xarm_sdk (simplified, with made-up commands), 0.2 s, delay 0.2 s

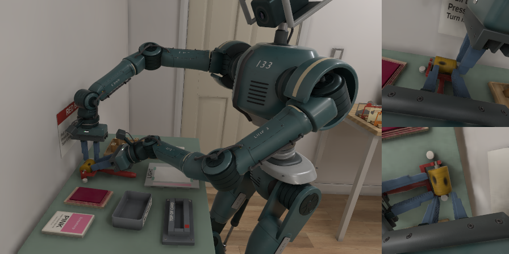R 578 -210 45, -1 0 -100, 91 -42 0, 26. L 562 -164 39, 83 -39 -40, -43 -90 0, 29. Base. Camera 615 698 520, -38 -85 -37, -92 38 7
right.set_servo_cartesian([578.0, -210.5, 44.9, -179.7, 0.2, 64.9])
right.set_gripper_position(204)
left.set_servo_cartesian([562.3, -164.4, 38.5, -179.9, -66.2, -25.7])
left.set_gripper_position(224)
base.move(0.0, 0.0, 0.0)

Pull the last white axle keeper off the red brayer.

right.set_servo_cartesian([579.3, -210.9, 43.7, -179.5, 0.2, 64.9])
right.set_gripper_position(3)
left.set_servo_cartesian([562.4, -161.2, 24.9, -179.5, -64.3, -25.6])
base.move(-0.2, 0.2, 0.0)
